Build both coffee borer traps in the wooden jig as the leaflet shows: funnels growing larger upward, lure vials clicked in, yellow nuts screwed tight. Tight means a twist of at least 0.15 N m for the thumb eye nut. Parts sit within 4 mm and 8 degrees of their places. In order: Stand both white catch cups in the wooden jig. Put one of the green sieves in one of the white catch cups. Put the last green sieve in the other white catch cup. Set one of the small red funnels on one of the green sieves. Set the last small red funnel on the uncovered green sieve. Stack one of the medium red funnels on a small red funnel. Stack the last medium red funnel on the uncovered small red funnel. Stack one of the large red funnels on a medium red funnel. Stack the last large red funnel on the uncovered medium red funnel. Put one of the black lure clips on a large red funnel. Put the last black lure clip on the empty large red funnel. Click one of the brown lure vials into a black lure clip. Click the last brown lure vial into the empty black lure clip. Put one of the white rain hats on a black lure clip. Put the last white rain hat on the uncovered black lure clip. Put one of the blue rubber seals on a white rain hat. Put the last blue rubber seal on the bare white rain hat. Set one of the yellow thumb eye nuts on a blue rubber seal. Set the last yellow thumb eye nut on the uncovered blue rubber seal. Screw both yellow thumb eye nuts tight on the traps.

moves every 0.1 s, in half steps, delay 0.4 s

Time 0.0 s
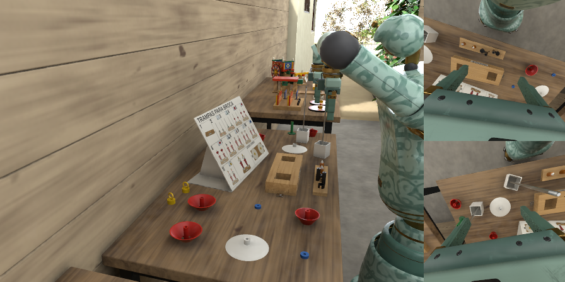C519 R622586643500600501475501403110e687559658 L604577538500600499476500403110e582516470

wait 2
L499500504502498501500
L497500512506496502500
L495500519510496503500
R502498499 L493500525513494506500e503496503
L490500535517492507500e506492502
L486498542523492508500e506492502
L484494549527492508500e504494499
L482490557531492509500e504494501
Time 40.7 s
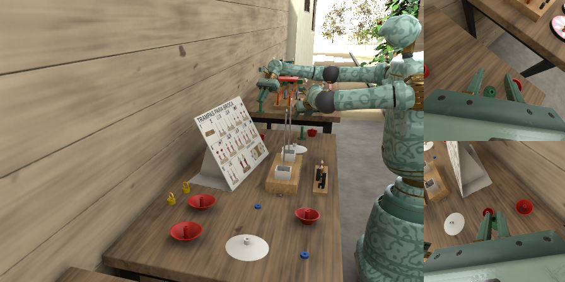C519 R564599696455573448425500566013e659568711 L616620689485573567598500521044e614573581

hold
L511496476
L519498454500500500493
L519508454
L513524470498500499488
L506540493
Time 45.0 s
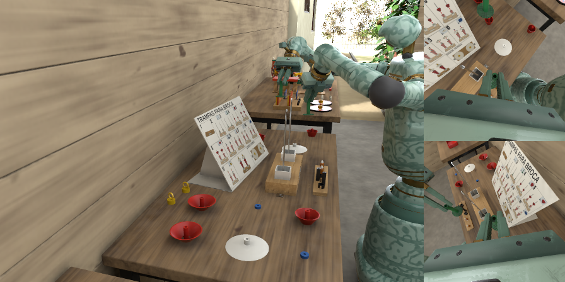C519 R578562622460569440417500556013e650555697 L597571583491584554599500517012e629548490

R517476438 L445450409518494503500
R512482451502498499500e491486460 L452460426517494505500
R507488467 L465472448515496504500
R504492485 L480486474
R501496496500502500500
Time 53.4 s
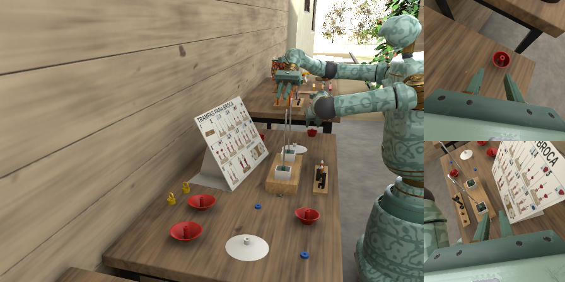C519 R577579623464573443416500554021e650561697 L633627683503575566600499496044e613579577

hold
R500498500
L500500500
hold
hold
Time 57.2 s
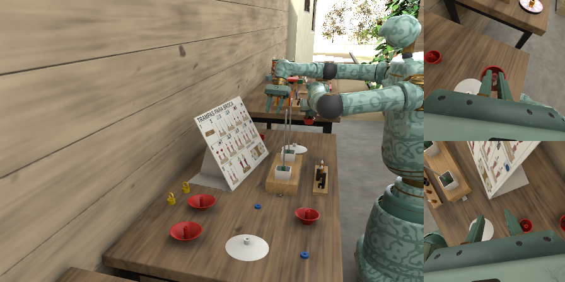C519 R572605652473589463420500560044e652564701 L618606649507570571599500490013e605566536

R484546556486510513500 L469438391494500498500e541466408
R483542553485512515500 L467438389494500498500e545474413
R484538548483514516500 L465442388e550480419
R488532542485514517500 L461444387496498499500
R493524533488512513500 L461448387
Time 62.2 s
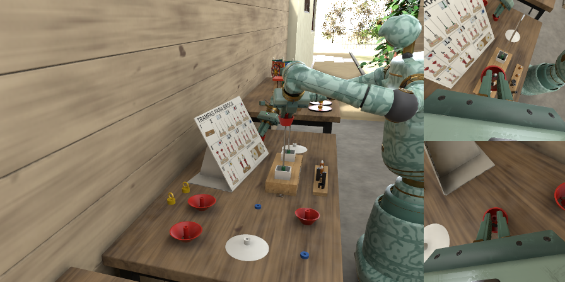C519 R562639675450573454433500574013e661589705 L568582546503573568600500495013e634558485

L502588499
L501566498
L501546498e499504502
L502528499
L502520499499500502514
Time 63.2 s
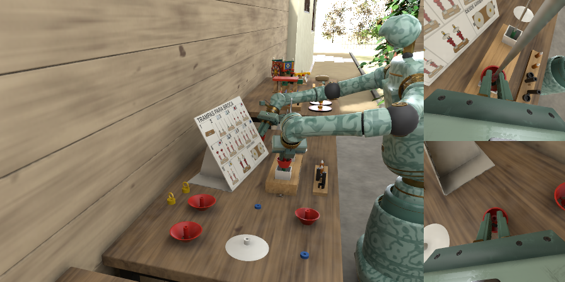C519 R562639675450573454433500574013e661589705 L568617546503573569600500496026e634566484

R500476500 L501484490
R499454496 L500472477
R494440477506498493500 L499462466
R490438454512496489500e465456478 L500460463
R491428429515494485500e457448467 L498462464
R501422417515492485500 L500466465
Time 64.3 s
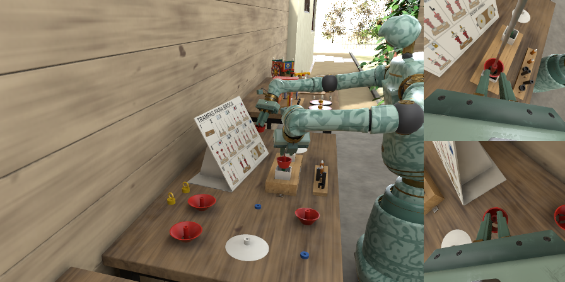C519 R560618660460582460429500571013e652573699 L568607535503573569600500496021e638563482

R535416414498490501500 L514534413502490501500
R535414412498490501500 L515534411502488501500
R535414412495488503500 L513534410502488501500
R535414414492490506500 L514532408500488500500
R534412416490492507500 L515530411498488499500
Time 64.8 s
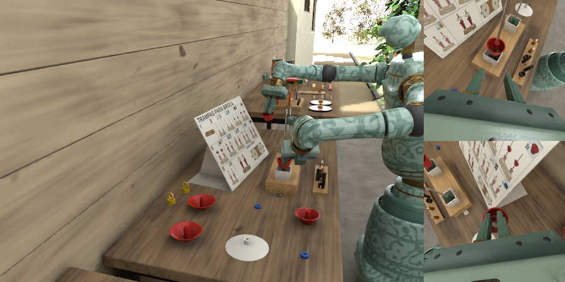C519 R567596637466585459423500564013e648561693 L571614517498571570600500503044e644564478

R528412416487492509500 L516528415496486499500
R520414421485492508500 L515526419494486498500
R512428435485494508500 L514520437494490498500
R505448454488496507500 L510514457494494498500
R500472477 L506506479496496499500
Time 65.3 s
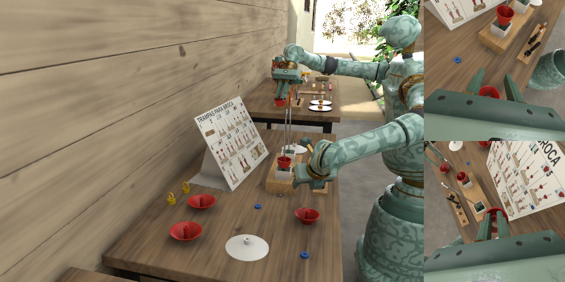C519 R576574614465580451418499557013e646550686 L574622493490570570599500514044e646566477

R500490494
hold
hold
hold
hold
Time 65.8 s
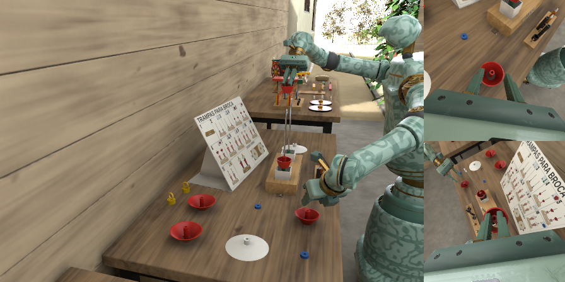C519 R577560602463574443416500554013e645547680 L576626481486573567598500521044e645567477

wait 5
R505500481 L497516512500500500484
R508502459 L494534521499500502481
R507504440 L493546525
R505502437 L495546519
R506502450 L496538513
R506504464 L500528508
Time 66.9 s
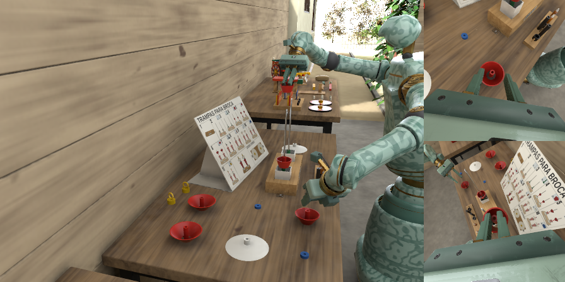C519 R578560599463573443416500554013e644547678 L575628483486573567598500521029e645568477

R505506481 L501514504
R502508492499500502500 L501504502
R501510498
R502512501
R502512501
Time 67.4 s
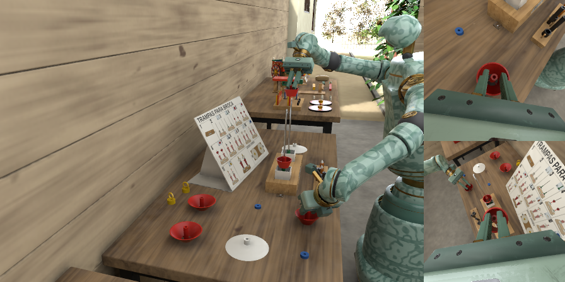C519 R579562586464574443416500554013e643546669 L574638487485573567598500521025e643571479

R502510501
R502506501
hold
hold
L500498500500502500485
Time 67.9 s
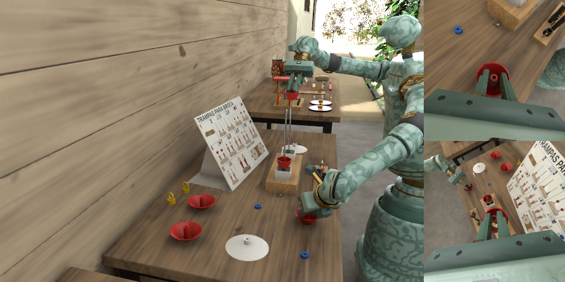C519 R579565586463573443416500554013e642548670 L574639487485573567598500521025e643571479

hold
hold
hold
hold
hold
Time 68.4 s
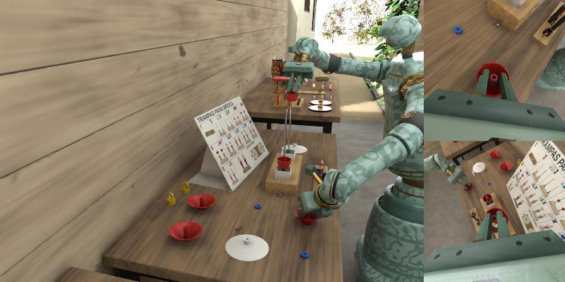C519 R579565586463573443416500554013e642549670 L574638487486573567598500521012e642571479

R502524501e496524501
R502552501
R500576500
R500588500
R502594501
R501596502
R502596501
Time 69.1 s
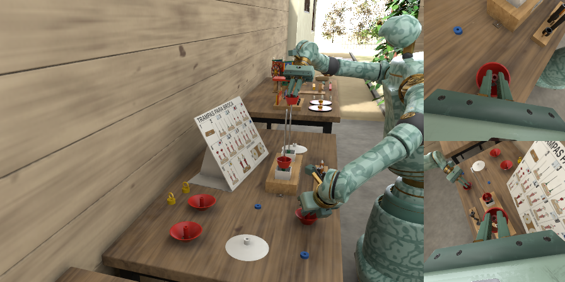C519 R579573586463573443416500554013e642556671 L574639487486573567598500520012e642571479

R502596501
R502592501
R502588501
R500568500
R500546500
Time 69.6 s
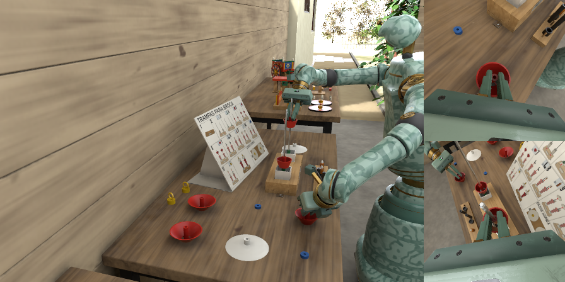C519 R579598586463573443416500554013e643571674 L574639487486573567598500520012e642571479

R502528501
R502520501500500500508
hold
hold
hold
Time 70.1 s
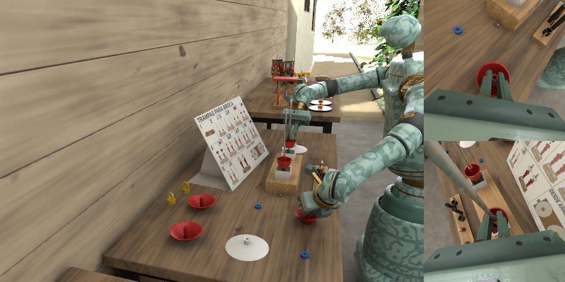C519 R579616586463573443416500554013e644580673 L574639487486573567598500520012e642571479

hold
hold
R509484513 L502476501
R517466528 L500450500
R525454538 L502422501500504500500
R525452538 L501412502500510500500
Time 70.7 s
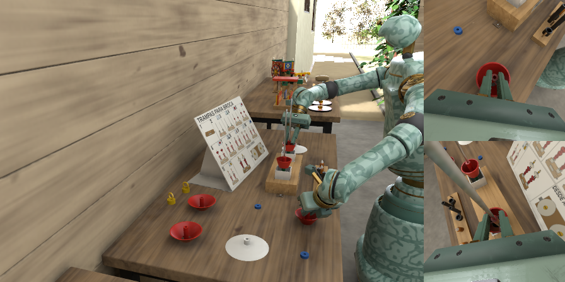C519 R579618586463573443416500554021e645581673 L574639487486573567598500520012e642571479

R517458542500504500500 L500418500500512500500
R507466550501510498500 L500438500501510498500
R492474573501520498500 L502466501502506499500
R477478595501528498500
R473480611500532500500
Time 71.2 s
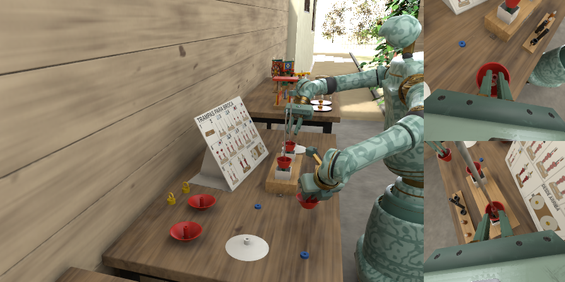C519 R584608595462573443417499555021e646576684 L574621487489573567599501515012e645565477

R474480613500534500500
R474482615500534500500 L502498501
R471484608500532500500
R475486587500524500500
R481490561500518500500
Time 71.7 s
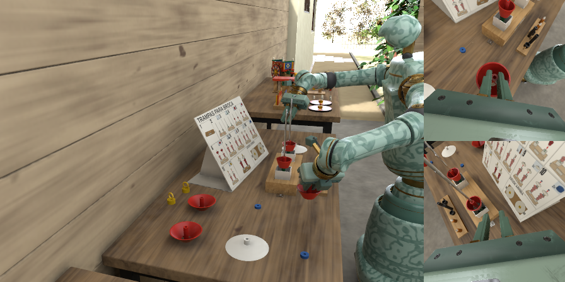C519 R579602619450573454432500574021e652572699 L574617487492573568599500512012e644565477

R489494532
R497498512
hold
hold
hold
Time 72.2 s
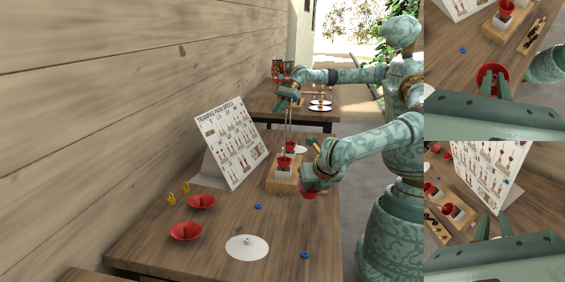C519 R574599639442573464448501585021e657571707 L574617487492573568599500512012e645565477

B503506500
B508517499
L497502497500500500500 B514528498
B517536498
B519540498
B518538498
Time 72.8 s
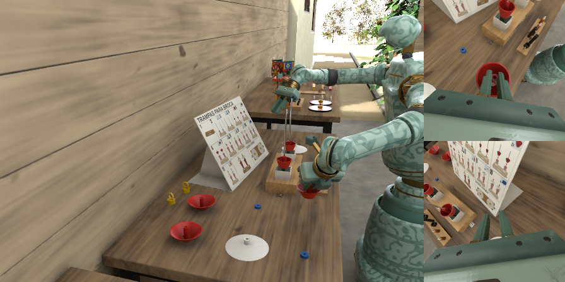C519 R572599637442573464448500586021e655571705 L572616485491573568599500512012e642565475

L502498501 B516532498
B511522499
B505511499
hold
hold
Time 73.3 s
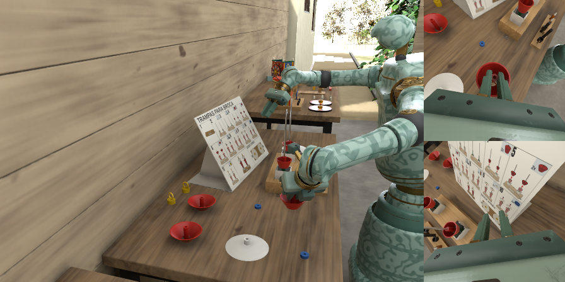C519 R557599622442573465449500586021e641571690 L556617470492573568599500511012e627565461

hold
hold
hold
hold
hold
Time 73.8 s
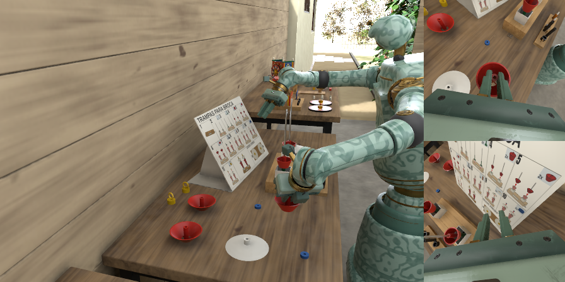C519 R555599621442573465449500586021e640571688 L554617469492573568599500511012e625565458

hold
R504498528501504496500 L501480517502504501500
R508496560504510493523 L502460538504508501500
R502502594505520491500 L501438561504512501500
R493512612506530487500 L504428574502516501500
R482520622506538487500 L504422582502516499500
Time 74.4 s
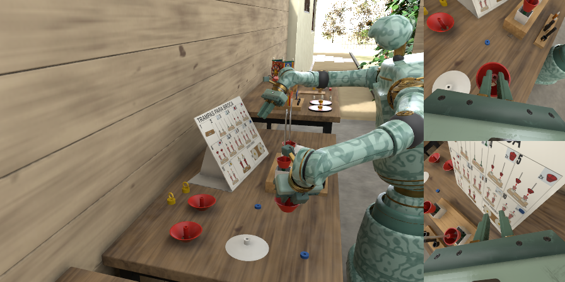C519 R555599621442573465449500586021e640570689 L554616469492573568599500511012e625564458

R474528621506542487500 L505420585502516499500
R467536617503544490500 L509420586500516500500
R459540613502546494500 L511420586499516502500
R456546610502546499500 L513420587498516501500
R453548607501546502500 L515422587498516499500
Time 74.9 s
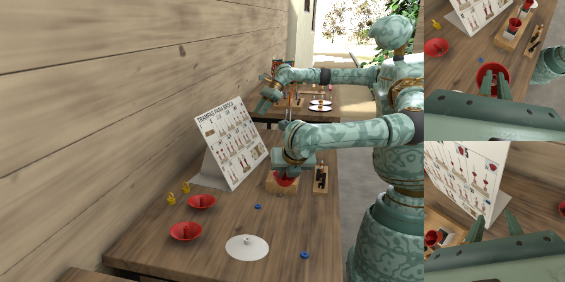C519 R554602648443580482471501596044e645567696 L555599486501572570600500499012e626561458

R455552606503544511500 L517422588498516499500
R457552606505538518500 L519422587500516500500
R463550608507530527500 L520422583500518500500
R470546604509522534500 L521428579502518501500
R484538587510512536500 L517440563502514499500e470478527
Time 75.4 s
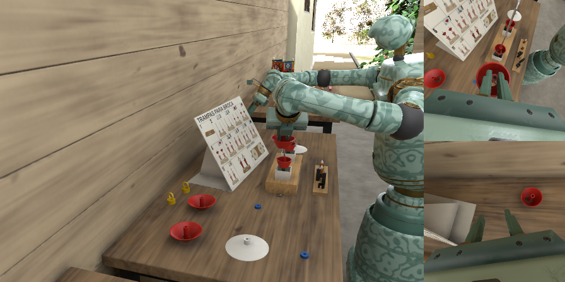C519 R543614677443582506512501599044e643572693 L559579509510573567599500484012e621559461

R493524562510504532500 L515458544502510499500
R499510531507500521500 L509476521
hold
R501498498501498502500 L500498500502500501500
hold
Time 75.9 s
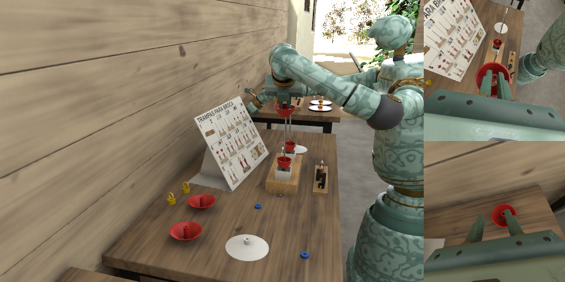C519 R536626703428565524532500595044e647583694 L563562528520574565596500471012e612554468

hold
hold
hold
hold
hold
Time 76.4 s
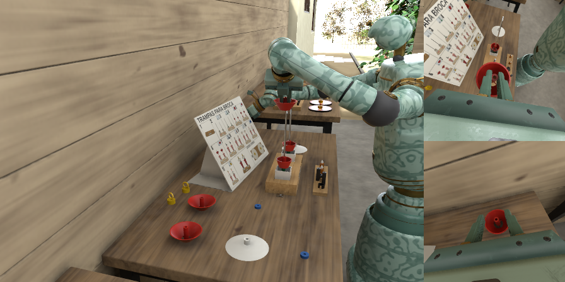C519 R535627705424560525531500595044e649585694 L564560530521573565595500469012e611553469

hold
R499498498
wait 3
R496518499500500500481 L509500521
R490536499 L517502544
R487546501 L520504560
R487542502 L520504562
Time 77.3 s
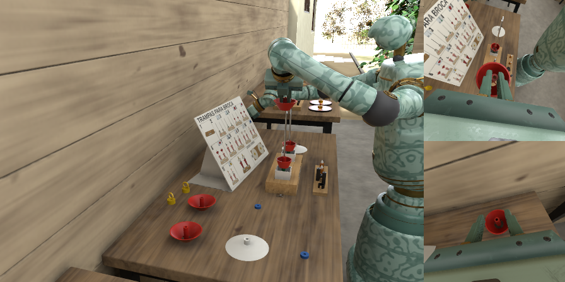C519 R535626705424560524531500595044e648585694 L564560530521573565595500469012e611553469

R489536501 L517502551
R493526502502502501500 L513502535502500501500
R498514501 L507504519
L504508507
L504510501
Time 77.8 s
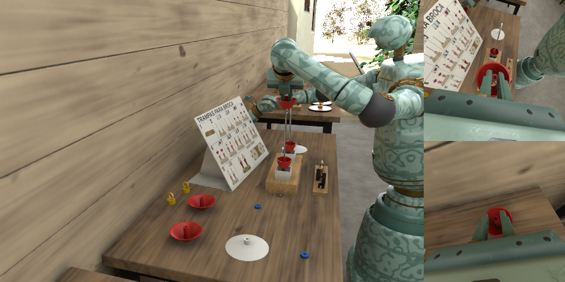C519 R532636705424561524531500595025e644589687 L568561542521573565595500469012e609555471

L502512501
L500512500
L501512498
R500498500
hold
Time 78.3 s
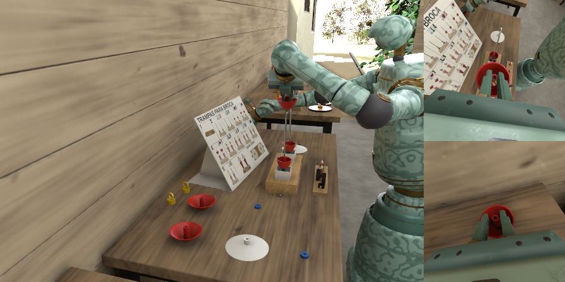C519 R531639705424560525531499595025e643590685 L569563545521573565595500469012e609556470

L502498501
R502498501499500502485
hold
hold
hold
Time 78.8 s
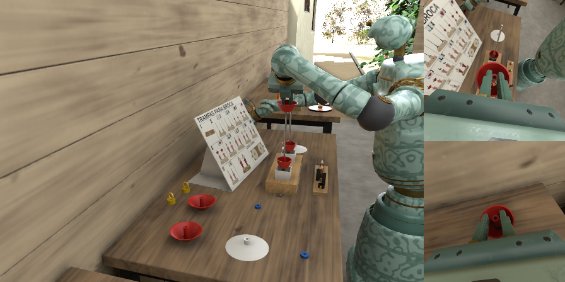C519 R531639705424560525531499595025e643590685 L569565545521573565595500469012e609557470

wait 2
L500526500
L500554500
L502578499
L502588499
L502596499
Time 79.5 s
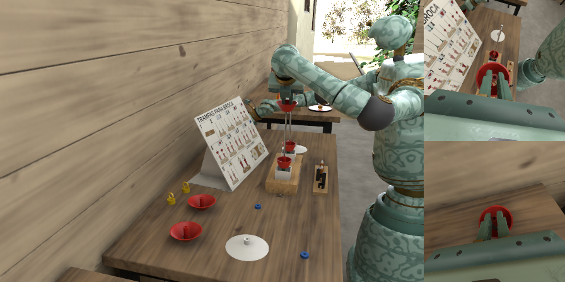C519 R531639705424560525531500595013e643590685 L569565545521573565595501469012e610557470

L502596499
L501594498
L502588499e510514493
L502568499
L502546499498500501500
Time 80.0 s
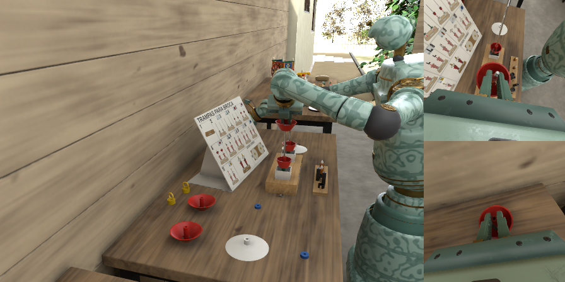C519 R531639706424560525531500595013e643590685 L569588546521573565595500469012e614564466

L501530498
L501520498500500500510
L501510498500500500500
hold
L502498501
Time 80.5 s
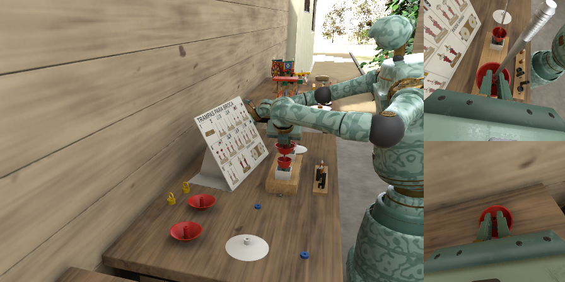C519 R531639705424560525531500595013e643590685 L569606545521573565595500469012e615567465

hold
hold
hold
hold
hold
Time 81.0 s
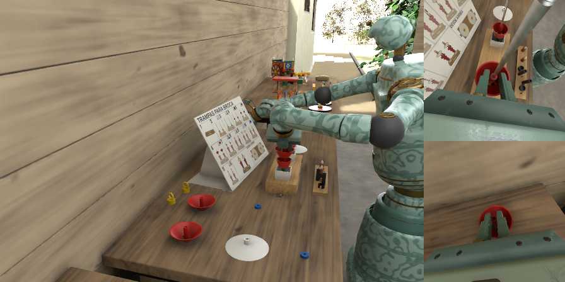C519 R531639705424560525531500595013e643590685 L569608545521573565595500469022e615568465

L500498500
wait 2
L500500500
hold
R500488500 L498492493
R500466500 L495476480
R510442503500488500500 L492464469
R527432508501468502500 L490458462
R547424511501452504500 L490458464
R562412509499446502500 L490462468
R564398510501446498500 L496480478
R552392513501448496500 L500504492
